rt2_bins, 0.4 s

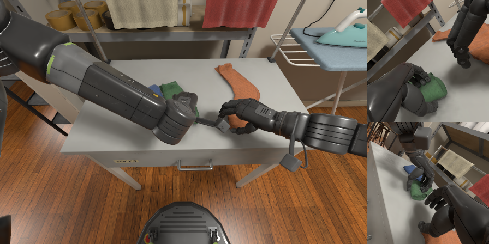R 409 -143 874, 30 34 -89, 58 67 45, 40, tips 15 19 125, 21 74 125, 4 75 125, -13 75 122, -27 77 109. L 463 -25 850, 24 -5 -97, -95 18 -25, 47, tips 15 -16 124, 21 -78 125, 4 -78 126, -12 -78 122, -27 -80 109. Base. Head 0 46. Camera 154 -2 1251, 57 0 -82, 0 -100 0

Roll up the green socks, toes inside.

0 128 128 128 128 128 128 148 128 128 128 128 128 128 128 128 128 128 128 128 128 128 128 128 128 125 128 128 128 130 128 128 128 128 128 128 128 128 128 128 128 128 128 128 128 128 128 128 128 128
